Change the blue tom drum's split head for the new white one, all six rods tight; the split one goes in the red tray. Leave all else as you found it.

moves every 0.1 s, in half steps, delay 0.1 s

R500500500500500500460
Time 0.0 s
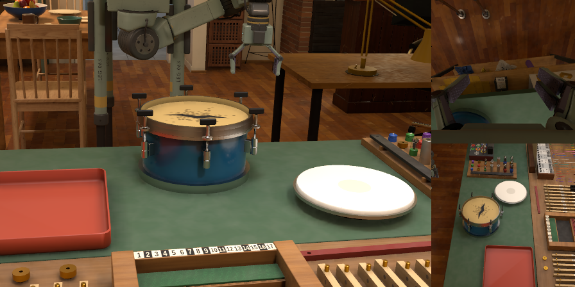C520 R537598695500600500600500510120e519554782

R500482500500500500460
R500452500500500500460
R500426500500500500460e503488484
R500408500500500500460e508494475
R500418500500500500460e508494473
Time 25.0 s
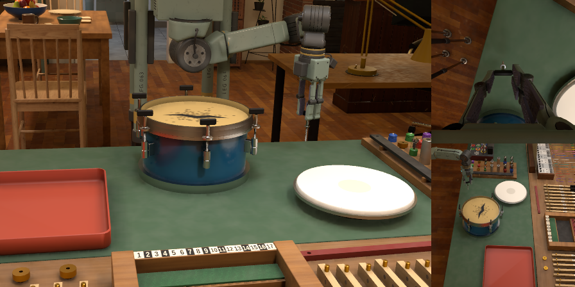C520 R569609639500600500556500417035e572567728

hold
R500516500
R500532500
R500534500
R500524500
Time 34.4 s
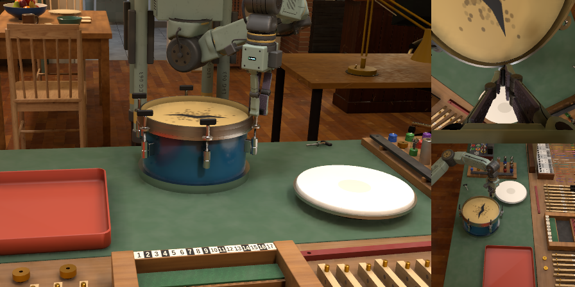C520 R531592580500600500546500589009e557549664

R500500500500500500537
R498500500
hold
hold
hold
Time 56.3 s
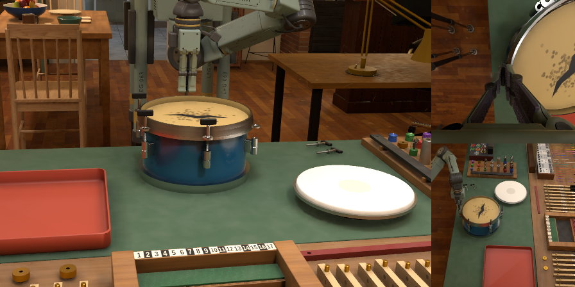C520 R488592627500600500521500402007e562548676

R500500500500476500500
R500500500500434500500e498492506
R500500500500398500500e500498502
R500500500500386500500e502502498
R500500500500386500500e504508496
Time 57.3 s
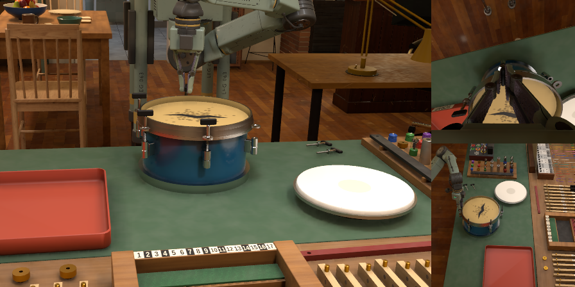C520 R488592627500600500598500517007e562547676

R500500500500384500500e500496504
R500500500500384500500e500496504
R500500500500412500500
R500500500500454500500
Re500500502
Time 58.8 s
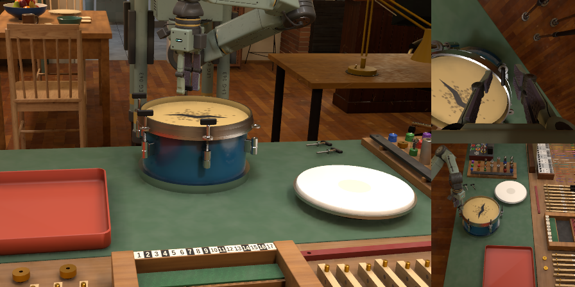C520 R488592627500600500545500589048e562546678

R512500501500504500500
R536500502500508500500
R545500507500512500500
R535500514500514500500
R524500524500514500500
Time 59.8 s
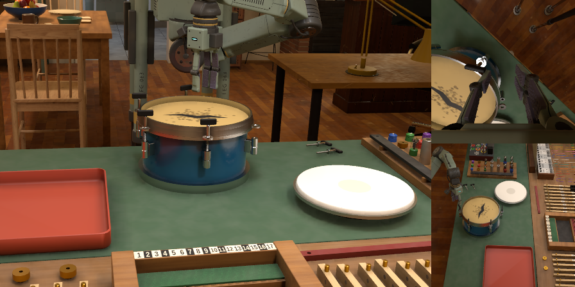C520 R498592635500600500561500579047e569554687

R457500523500514500500
R468500500502514500500
R474500478502514502500
R474500464500512500500
R479500461498512500500
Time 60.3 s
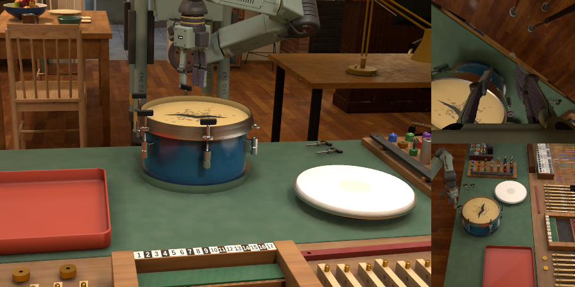C520 R490592636500600500571500571047e565552678

R498500468500514500500e493500478
R522500468500514500500
R539500457500512500500
R544500461500512500500
R535500488500514500500
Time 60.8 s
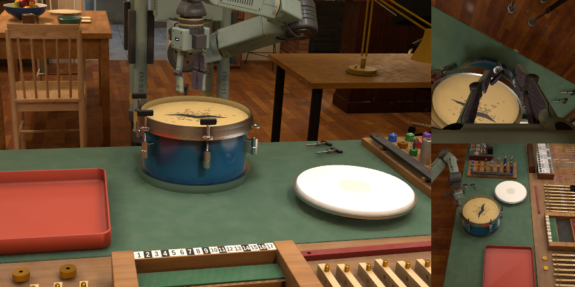C520 R493592626500600501579500562048e565556675

R531500512498514500500e514510531
R536500526498514500500e516494553
R532500528500514498500e514488553
R514500525500514498500e506494530
R490500529500514500500
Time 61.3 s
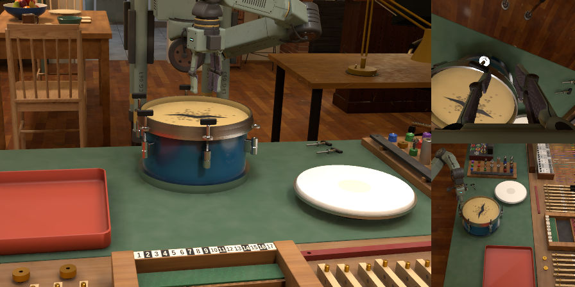C520 R501592630500600500586500551048e569556685

R475500544502512500500
R469500540502514500500
R471500514500514500500
R469500488500514500500
R462502476500514500500
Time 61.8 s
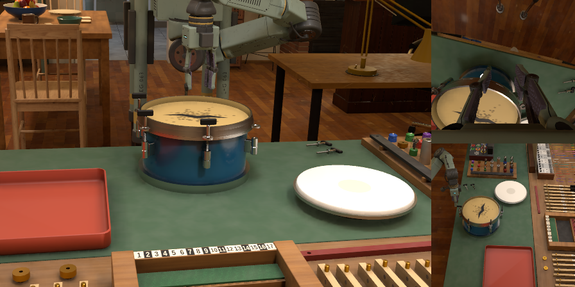C520 R495592636500600500592500540047e568556682

R466500472500512500500
R484500471500512500500
R505500462500514502500
R518500445500514502500
R527500448500512500500e497506488
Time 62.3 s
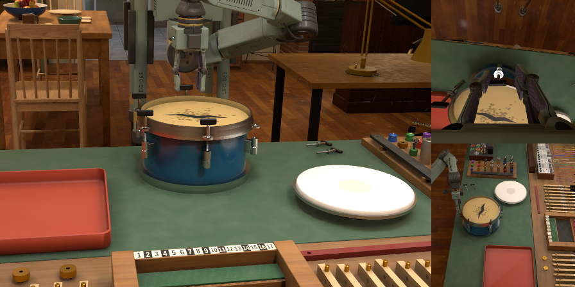C520 R491592628500600500596500528048e565557672

R528500474500512498500e505496512
R534500500498514500500e512492535
R543500509498514500500e517498545
R539500513500514500500e516506537
R521500517500514498500
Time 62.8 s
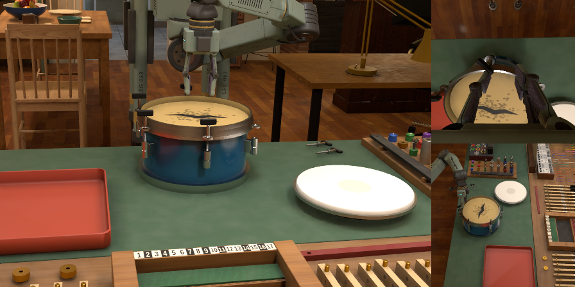C520 R499592624500600500599500517048e567557679

R504500530500514498500e506494526
R495500550500514500500e505478548
R487500551500514500500e501478538
R478498526500514500500e496488504
R468502500502514500500e490492475
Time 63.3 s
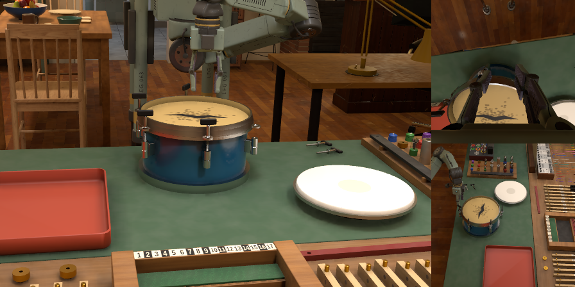C520 R499592633500600499600500504047e568554686

R457502493502512500500
R460500495500510500500
R476500498
hold
hold
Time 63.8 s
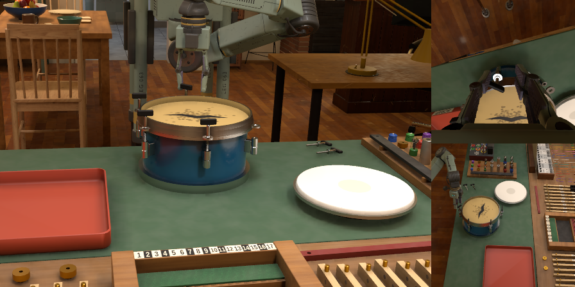C520 R492592632501600500600499496048e565552680

R499500486500506502500
R496500472500510500500
R497500450500512500500
R500498438500512500500
R511500453
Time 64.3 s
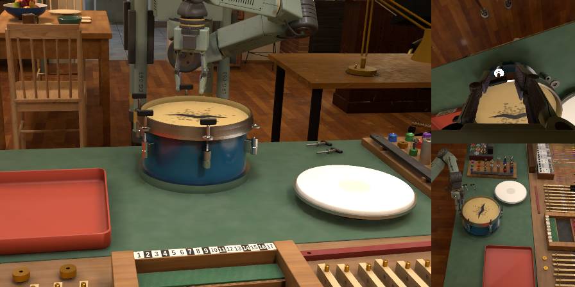C520 R491592625500600501599500488048e563553673

R525500480498502500500
R540500493e514508525
R548500499
R537500510
R520500523
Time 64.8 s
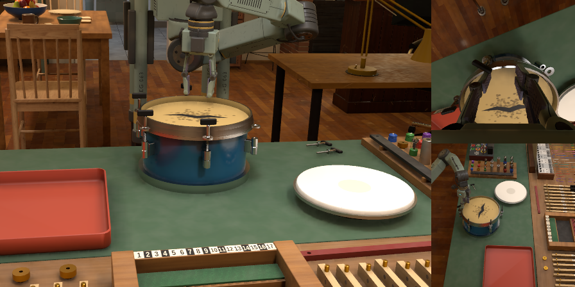C520 R499592621500600500599500487048e566556677

R507500546
R504500560
R491498547
R475500520
R460502505
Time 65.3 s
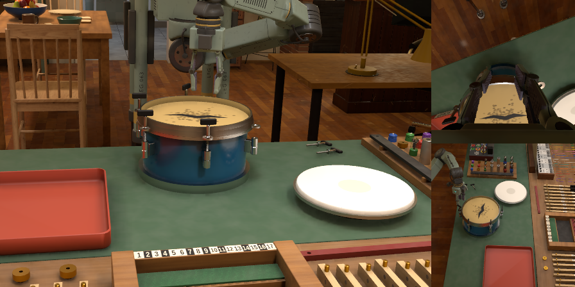C520 R500592631500600499599500487047e568557683

R450500503e480474471
R454500503e480474473
R466500500500504500500
R481498491500518500500
R489496483500534500500
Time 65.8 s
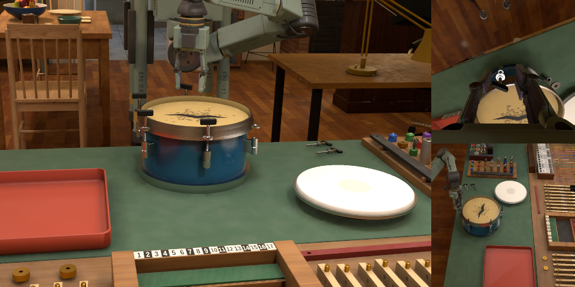C520 R489592632500600500599500484048e564553676

R490494477500544500500
R492494476500548500500e492520464
R495494480500542500500e491498483
R497496486500528500500e492480503
R497498492500514500500e494480506
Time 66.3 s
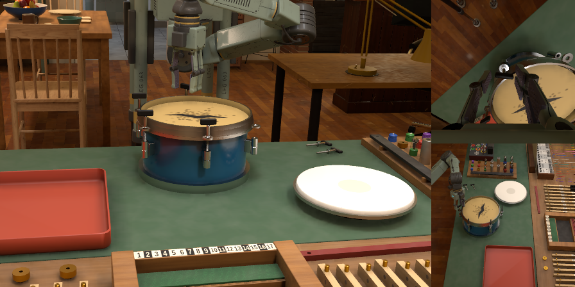C520 R488591626500600500586500449048e562554670

hold
hold
hold
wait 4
R500500500500500500484
hold
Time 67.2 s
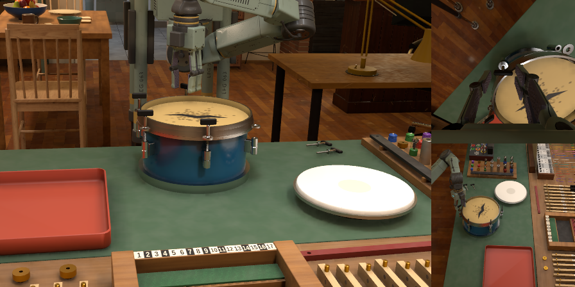C520 R487591626500600500584500446047e562553670

hold
hold
hold
hold
R502500500500478500495
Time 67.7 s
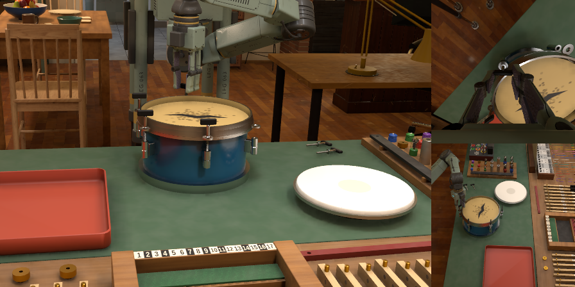C520 R487591626500600500584500446035e562553670

R504500500500436500500
R506500500500404500500
R506500500500392500500e496468528
R506498502500392500500e501492512
R506498502500392500500e502500506
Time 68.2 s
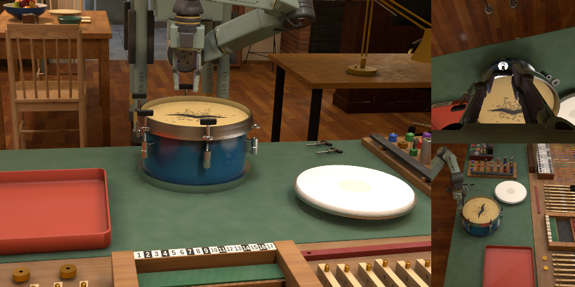C520 R489591625500600500598500520035e561546676

R506498504500392500500e503498508
R506500504500392500500e505502508
R504500506500390500500e506508504
R504500506500392500500e501494510
R502496506500392500500e499490510
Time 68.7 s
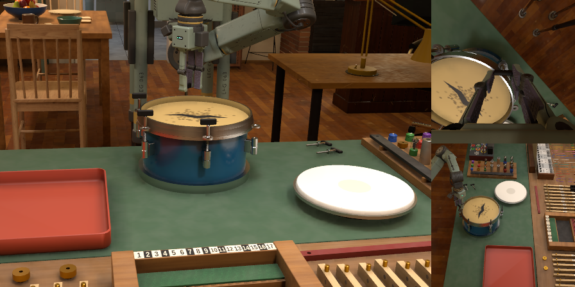C520 R490590626500600500537500593035e562546678

R501490508500392500500
R500490506500414500500
R500494502500456500500
hold
hold
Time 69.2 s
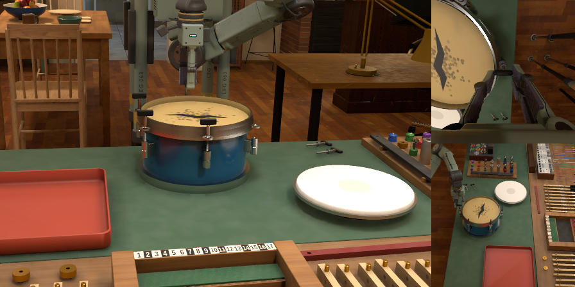C520 R490589627500600500479500598035e560540683

hold
R500476502
R500452502
R500436500
R502438500500502500500
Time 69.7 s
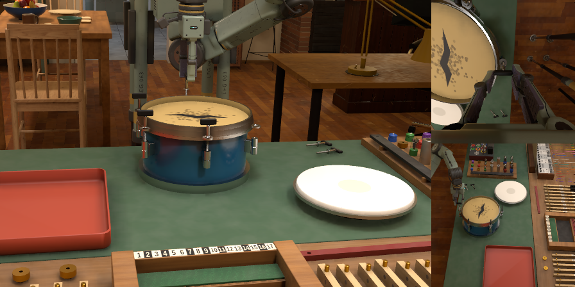C520 R490581628500600500479500598035e559538683

R508450495500514500500
R517464489500530500500
R535482480500556500500
R546494473500576500500
R556502470500588498500e520556473
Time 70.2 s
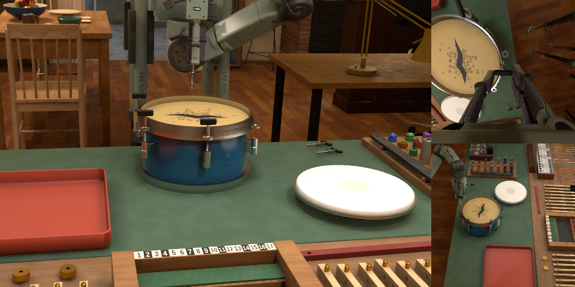C520 R497572624499600500516500599035e561544678

R558502468500596498500e516534493
R558500468500596498500e511512509
R558500470500596498500e507502516
R558500470500596498500e505498518
R560500468500598500500e503494516
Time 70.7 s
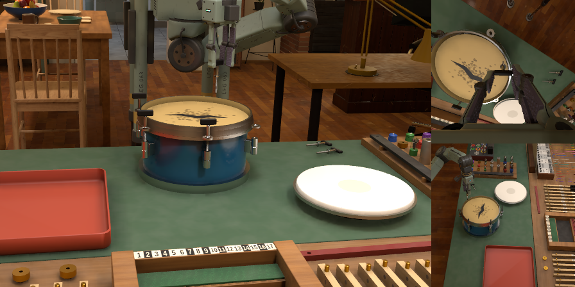C520 R512573616500600500586500551035e564549679

R560500468500596500500e503494514
R558500468498594500500e503500508
R558500468498598498500e500498506
R558500468498598498500e500502500
R562504470500598498500e500500500
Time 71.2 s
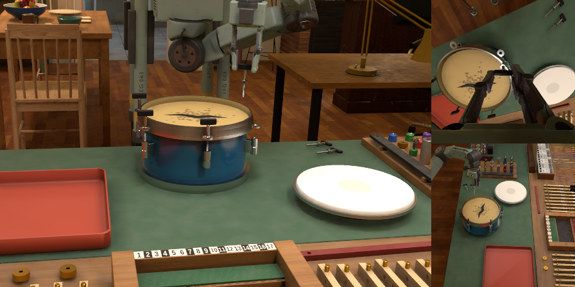C520 R527572607500600500595500468035e564549681

R568510473500594500500e506512500
R579522481500580500500e511514513
R590538490498564500500e516518525
R594552504498538498500e517510545
R591562514e519516551
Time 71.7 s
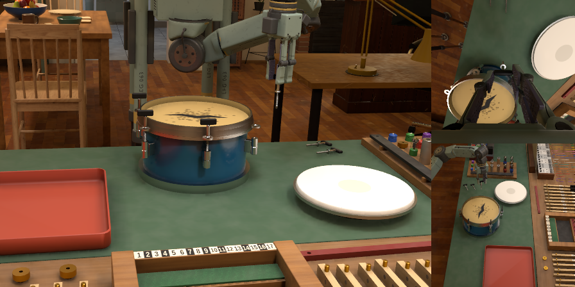C520 R549580603499600500557500418035e567552685

R590564520e521528547
R588566520500500500500e522540537
R586568520e520542533
R577572517e514528531
R557576514e508512532
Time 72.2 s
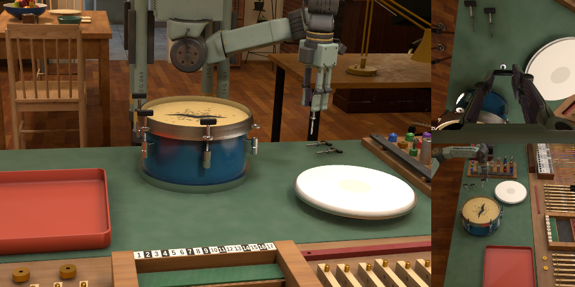C520 R572598608499600500556501417035e572561695

R535576508e507516522
R516568505e507522516
R504552500
R500534500
R498522500
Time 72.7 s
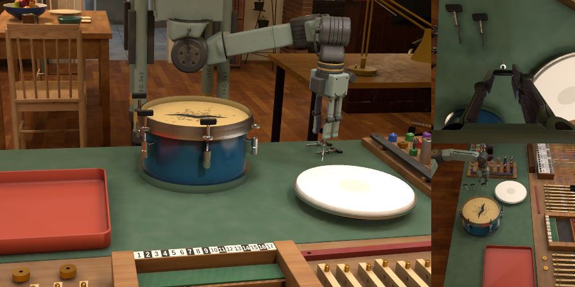C520 R576614609500600500556500417035e574566699

R500512500
R500504500
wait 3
R506500504
R513500509
R521502515
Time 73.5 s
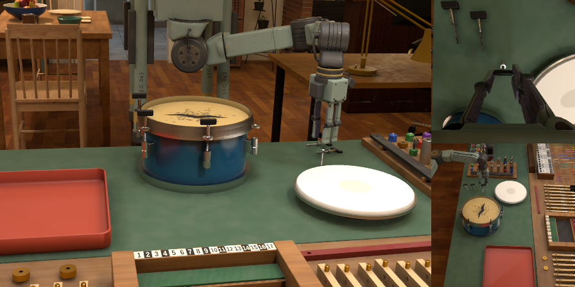C520 R577616610500600500556500417035e574567700

R525504516
R529510520
R532518522
R534528524e503510520
R531536520e503512518
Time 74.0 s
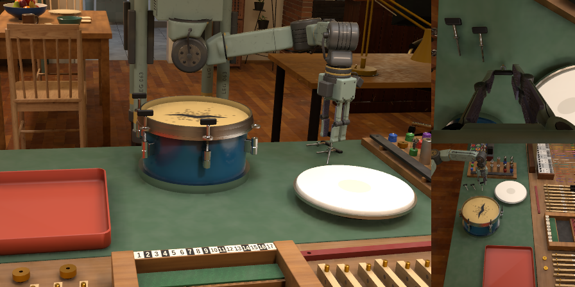C520 R584616615500600500556500417035e575568705

R527544518e503518520
R525542516
R521538515
R515536511
R511534507
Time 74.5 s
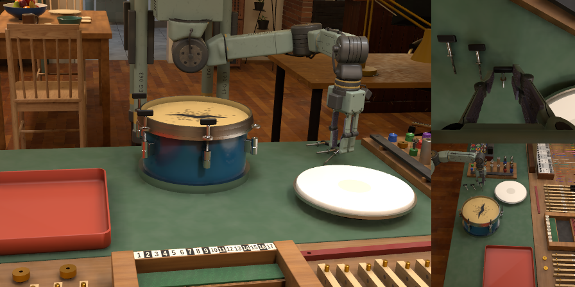C520 R591627619500600500556500417035e576574708

R506530504
R504522502
R502512502500500500510
hold
hold
